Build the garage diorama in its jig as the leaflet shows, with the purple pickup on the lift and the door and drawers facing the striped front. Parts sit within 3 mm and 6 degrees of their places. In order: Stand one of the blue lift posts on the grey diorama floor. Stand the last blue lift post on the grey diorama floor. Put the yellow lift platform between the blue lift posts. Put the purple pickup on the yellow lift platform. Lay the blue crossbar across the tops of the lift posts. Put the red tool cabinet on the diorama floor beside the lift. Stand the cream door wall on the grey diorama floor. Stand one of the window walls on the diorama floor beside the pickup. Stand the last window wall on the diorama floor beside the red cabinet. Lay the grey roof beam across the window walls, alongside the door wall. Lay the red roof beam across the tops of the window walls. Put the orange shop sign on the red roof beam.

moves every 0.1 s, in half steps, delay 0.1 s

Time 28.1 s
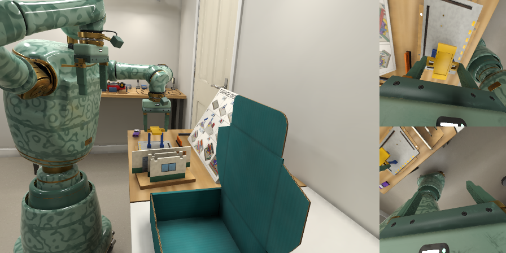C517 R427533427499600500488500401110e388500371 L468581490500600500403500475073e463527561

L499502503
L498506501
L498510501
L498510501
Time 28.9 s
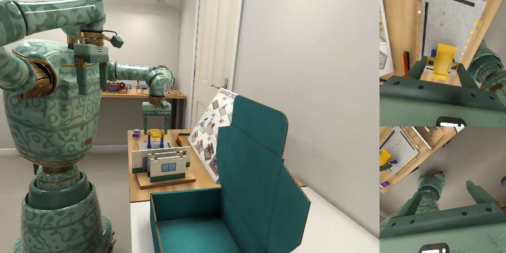C517 R427533427499600500488500401110e388500371 L467585490499600501403500475073e463530561

L498510501
L498510501
L500510500
L500510500
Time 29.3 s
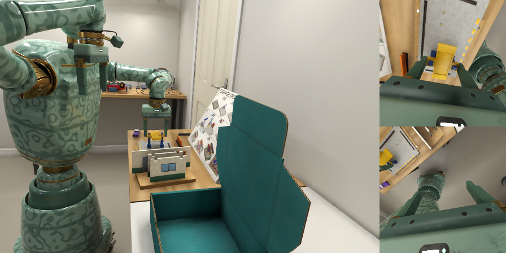C517 R427533427499600500488500401110e388500371 L467587490499600501403500475073e463533561

L500510500
L498510501
L497510499
L498510501
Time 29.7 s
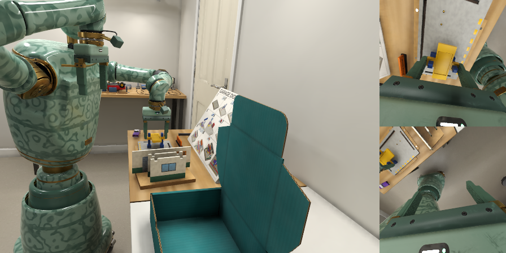C517 R427533427499600500488500401110e388500371 L467590490499600501403500475073e463534561

L500508500
L500508500
L498510501
L498510501
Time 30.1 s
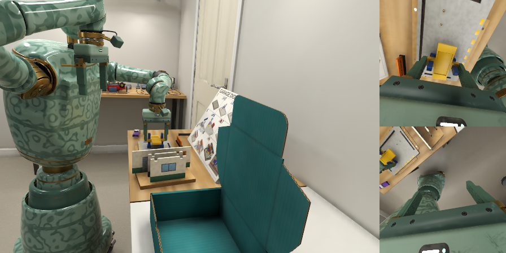C517 R427533427499600500488500401110e388500371 L468592490499600501403500475073e463536561

L500510500
L500510500
L498510501
L498510501
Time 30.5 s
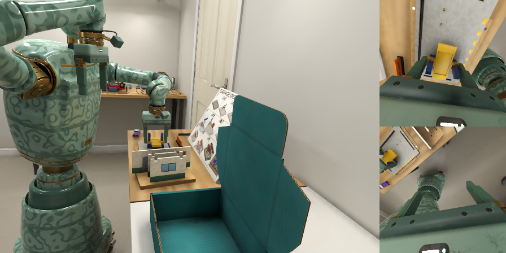C517 R427533427499600500488500401110e388500371 L468595490499600501403500475073e462538561

L500506500
L500502500
hold
hold
hold
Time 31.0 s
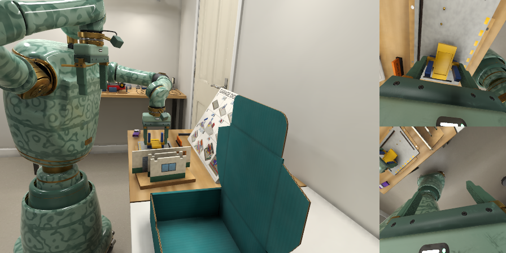C517 R427533427499600500488500401110e388500371 L468596490500600501403500475073e462538561

L497500499500502500515
hold
L500500500500500500500
hold
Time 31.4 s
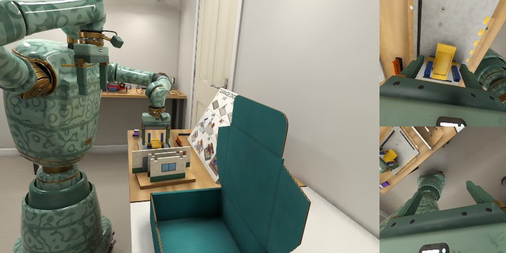C517 R427533427499600500488500401110e388500371 L468596490500600501403500475088e462538561

L498490501
L498474501500498500500
L499454503500492500500
L497432504500482500500
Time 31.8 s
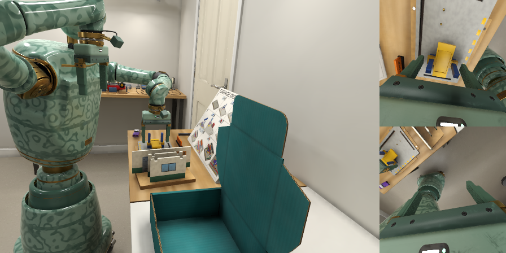C517 R427533427499600500488500401110e388500371 L467590490500600501404500473088e463534562

L492434511500476500500
L484454521500474500500
L475478532500472500464
L468490540501470502500
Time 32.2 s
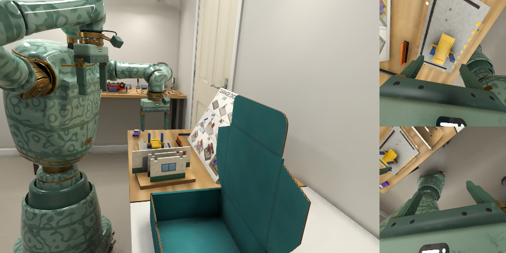C517 R427533427499600500488500401110e388500370 L464580494500600500411500455083e463524566

L469502537501472502500
L479514526500478500500e497506521
L488520512500484500500e500516509
L495520504500490500500
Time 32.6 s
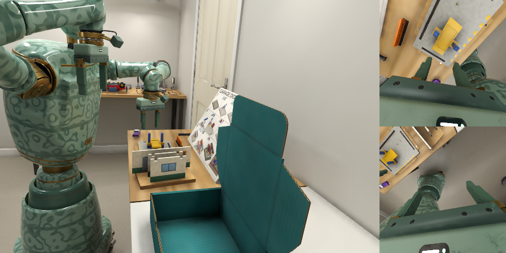C517 R427533427499600500488500401110e388500370 L460582500500600500420500440052e462524572

L496514502
L498506501
hold
hold
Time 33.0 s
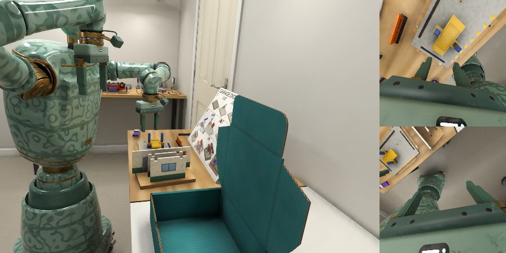C517 R427533427499600500488500401110e388500371 L460584500500600500421500438052e462525572

hold
B499503496
B497509488
B494516478
B492522469
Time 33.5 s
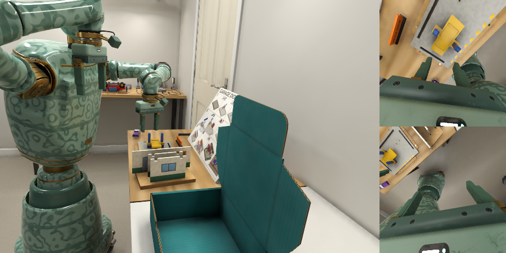C517 R425534427499600500485500401110e386500372 L459585500500600500420500440052e463525572

B490527462
B488533455
B487538448
B486543441
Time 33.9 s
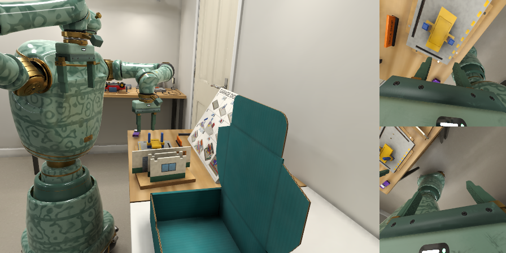C517 R410533433499600500471500404110e362500385 L454584500500600500412500453052e469525571

B485547435
B484551431
B483554427
B482555425
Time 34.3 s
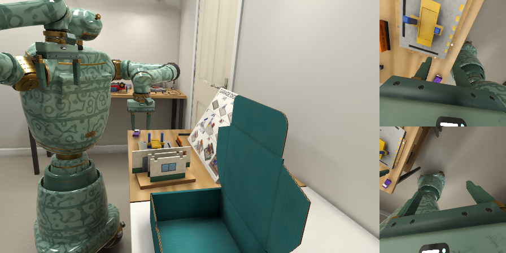C517 R391533446499600500452500412110e334500408 L448584502500600500404500472052e477525568

B482557423
B482558421
L501500502 B482557422
B483555424
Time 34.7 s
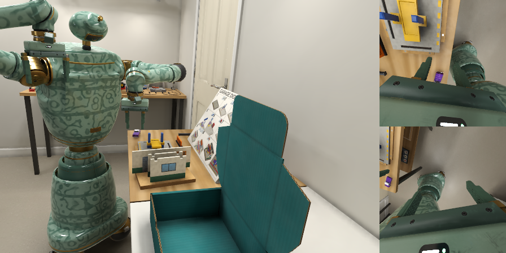C517 R373533464499600500432500426110e308500441 L441584505500600500400500495052e485525562

B484553428
B484551430
B484548435
B485543441
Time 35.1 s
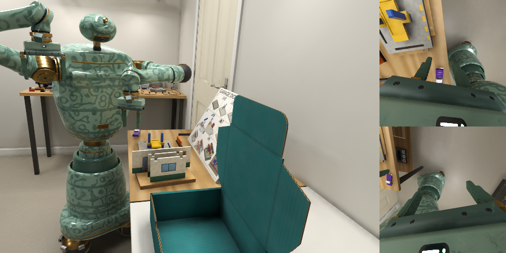C517 R362533481499600500420500440110e295500467 L437585509500600500401500514052e490525557

B487539446
B489534453
B490528461
B492522470
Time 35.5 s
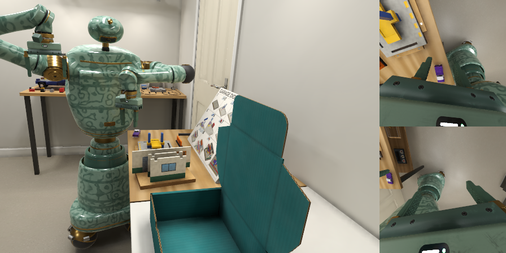C517 R355533499499600500411500455110e286500500 L433585513500600500405500531052e494525551

B494516478
B496510486
hold
hold
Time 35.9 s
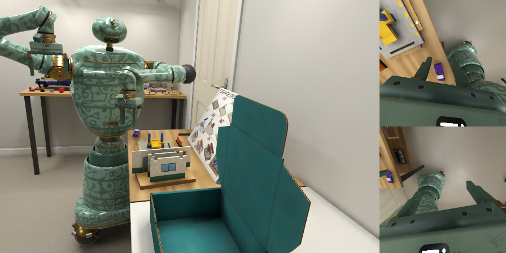C517 R353533504499600500409500459110e285500508 L432584514500600500406500535052e495525549

hold
hold
hold
L503498510500494500500
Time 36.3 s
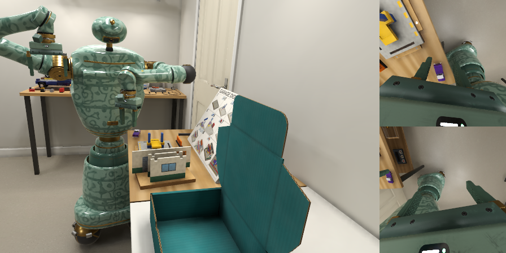C517 R353533503500600501409500459110e285500507 L432584514500600500406500535052e495525549

L506498517500486500500
L512496530500476500500
L516494541500470500500
L518494547500466500500
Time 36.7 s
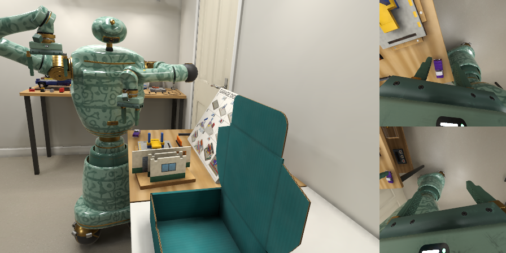C517 R353533503500600501409500459110e285500507 L435584520500600500402500519052e499523553

L517498545502464499500
L514506533502468499500
L508516521500476500500
L503520510500486500500
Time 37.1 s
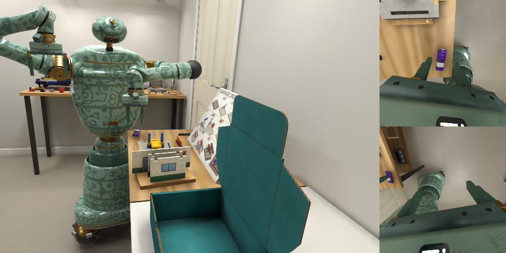C517 R353533503500600501409500459110e285500507 L438585527500600500400500496052e503521557

L502518504500492500500
L501510502500496500500
hold
hold
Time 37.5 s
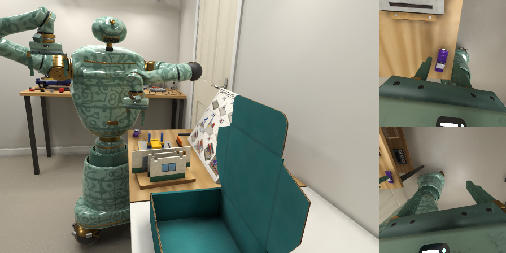C517 R353533503500600501409500459110e285500507 L438588528500600500400500492052e503522557

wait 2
L497512499500502500500
L497528499
L498542501500502500500
L498546501500502500500e498542496
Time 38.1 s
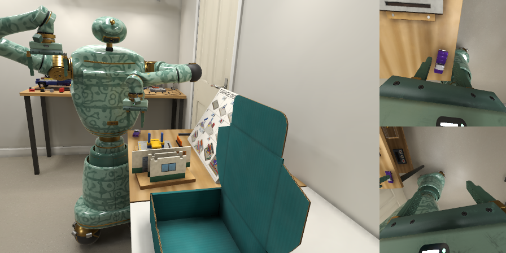C517 R353533503500600501409500459110e285500507 L438592527500600500400500493052e502526556

L500538500500502500500
L500528500
L500520500
L499514503
